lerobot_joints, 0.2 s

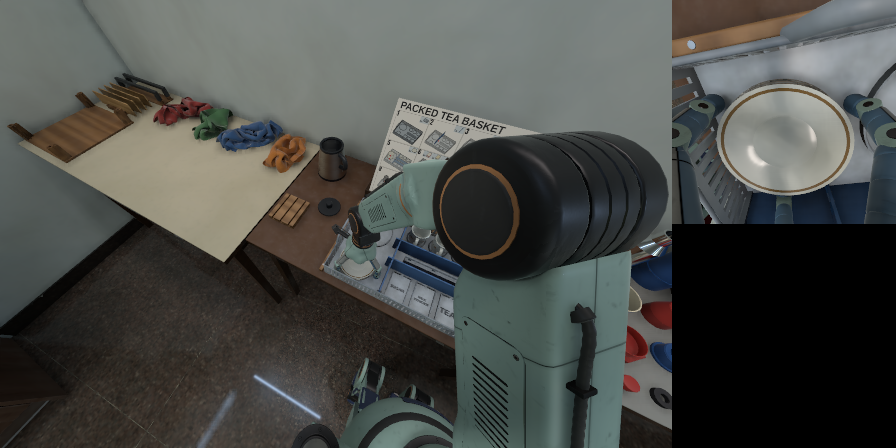R joints -42 35 111 -10 28 89, 315 316 20, -2 1 -100, 77 -63 -2, 127, tips 0 -71 147, 62 36 147, -62 36 147. Torso joints 263. Base. Head 28 58. Camera 34 243 698, 47 25 -85, 48 -88 0
{"j1.pos": -41.9, "j2.pos": 35.3, "j3.pos": 111.2, "j4.pos": -9.7, "j5.pos": 27.9, "j6.pos": 89.5, "grip.pos": 89, "thumb_x.pos": 0.0, "thumb_y.pos": -71.3, "thumb_z.pos": 147.0, "index_x.pos": 62.0, "index_y.pos": 35.7, "index_z.pos": 146.8, "middle_x.pos": -61.6, "middle_y.pos": 35.6, "middle_z.pos": 146.9, "t1.pos": 263.2, "forward.pos": 0.0, "left.pos": 0.0, "turn_left.pos": 0.0, "pan.pos": 28.4, "tilt.pos": 57.7}

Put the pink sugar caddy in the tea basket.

{"j1.pos": -41.9, "j2.pos": 35.2, "j3.pos": 111.2, "j4.pos": -9.7, "j5.pos": 28.0, "j6.pos": 89.5, "grip.pos": 89, "thumb_x.pos": 0.0, "thumb_y.pos": -71.2, "thumb_z.pos": 147.0, "index_x.pos": 62.2, "index_y.pos": 35.4, "index_z.pos": 146.7, "middle_x.pos": -62.0, "middle_y.pos": 35.5, "middle_z.pos": 146.8, "t1.pos": 263.2, "forward.pos": 0.0, "left.pos": 0.0, "turn_left.pos": 0.0, "pan.pos": 28.4, "tilt.pos": 57.7}
